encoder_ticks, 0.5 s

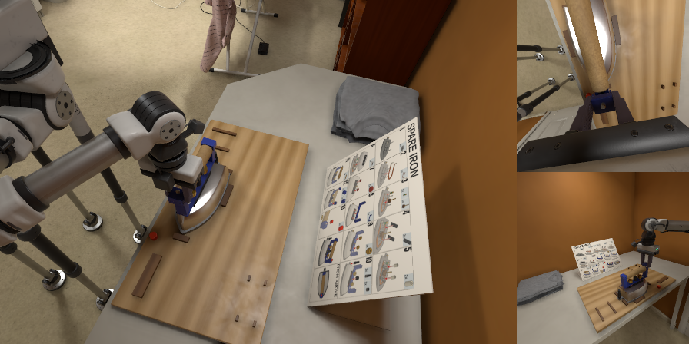R joints 79 98 -72 133 -72 97 -32, 565 -60 175, 1 1 -100, 100 -2 1, 34. Torso joints 602. Base. Camera 786 -374 752, -10 59 -80, 96 27 7
2944,3162,1226,3566,1229,3149,1686,34,602,0,0,2048

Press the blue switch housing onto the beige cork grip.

2945,3161,1225,3567,1227,3148,1686,24,602,0,0,2048
